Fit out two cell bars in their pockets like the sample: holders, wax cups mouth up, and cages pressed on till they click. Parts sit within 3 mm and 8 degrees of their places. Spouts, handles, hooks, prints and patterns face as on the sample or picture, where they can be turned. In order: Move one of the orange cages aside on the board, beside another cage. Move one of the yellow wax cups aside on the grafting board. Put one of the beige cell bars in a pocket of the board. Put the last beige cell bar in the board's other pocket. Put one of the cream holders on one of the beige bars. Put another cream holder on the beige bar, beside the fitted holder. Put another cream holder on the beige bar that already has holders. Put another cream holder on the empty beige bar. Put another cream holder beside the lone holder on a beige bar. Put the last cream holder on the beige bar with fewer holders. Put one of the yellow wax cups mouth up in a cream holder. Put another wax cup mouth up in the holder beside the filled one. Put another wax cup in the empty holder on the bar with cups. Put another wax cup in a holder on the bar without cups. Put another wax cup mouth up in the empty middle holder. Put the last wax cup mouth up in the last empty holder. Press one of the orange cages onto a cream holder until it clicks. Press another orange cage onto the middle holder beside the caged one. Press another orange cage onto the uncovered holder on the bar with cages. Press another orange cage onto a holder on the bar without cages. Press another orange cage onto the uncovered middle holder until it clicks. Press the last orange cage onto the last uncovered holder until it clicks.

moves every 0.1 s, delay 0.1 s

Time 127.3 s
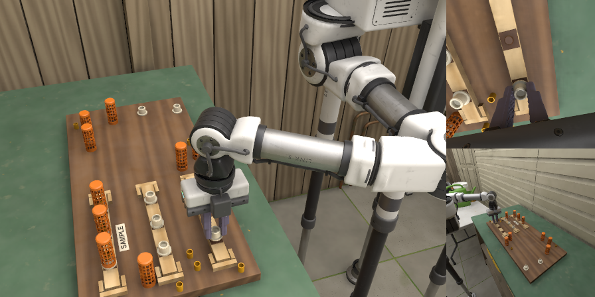C538 R494666396499600500595501530019e584610382

R500514500
R500513500
hold
hold
R500507500
R500502500501500499515
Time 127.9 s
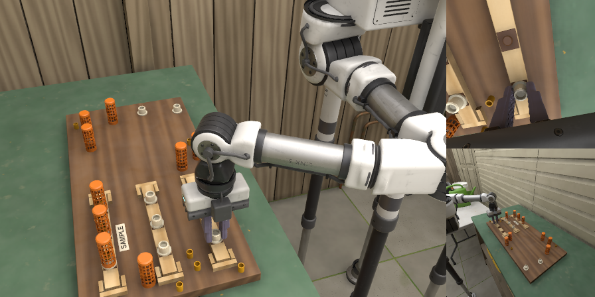C538 R494668396499600499595501530019e584611382

R500501500
R500500500500500500500
hold
hold
hold
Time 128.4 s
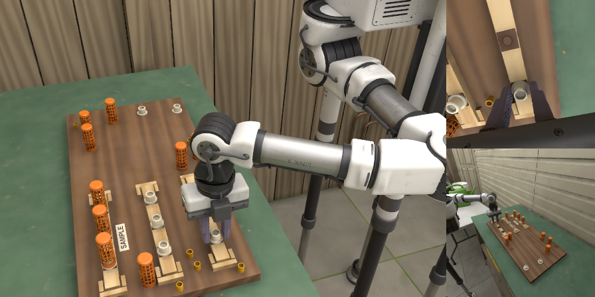C538 R494668396500600499595501530034e584611382

hold
hold
R500491501
R499480502
R497466509
R495460520
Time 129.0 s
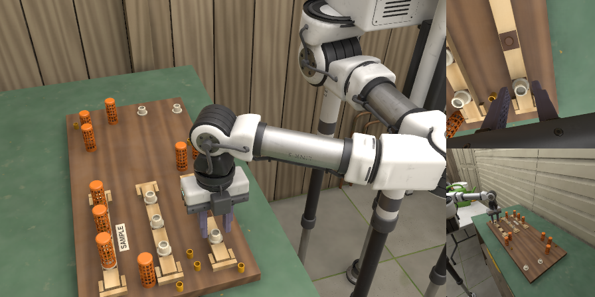C538 R494663396499600500595501530034e584609382

R491468536
R488482548e469489493
R486494556
R486499558
R486501558
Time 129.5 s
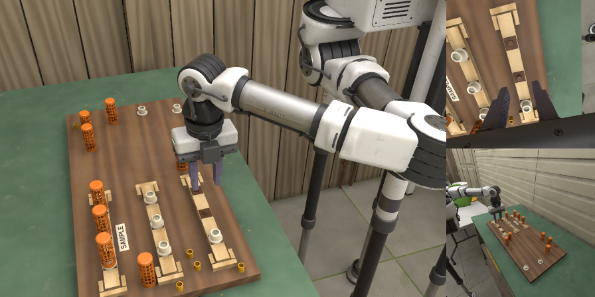C538 R489651418500600499595501530034e573601379

R486501558
R486501558
R486501558
R486501558e434492509
R486500558e432494514
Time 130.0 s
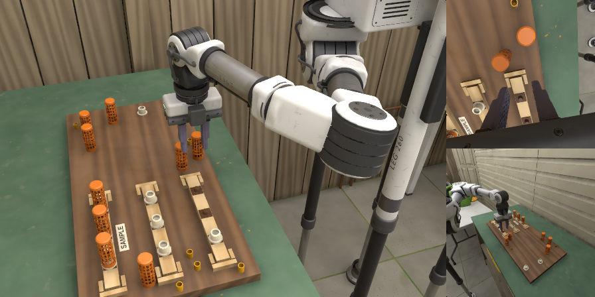C538 R482651447500600499595501530034e545595378

R486500558
R486501558
R486501558
R486500558
R486500557
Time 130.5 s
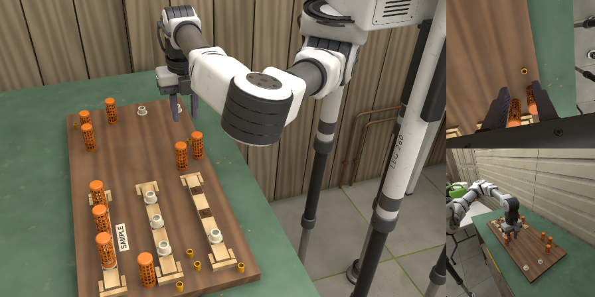C538 R475652477500600500595500530034e511590390

R486500557
R486501558
R486504557
R488516549
R490529538e472517535
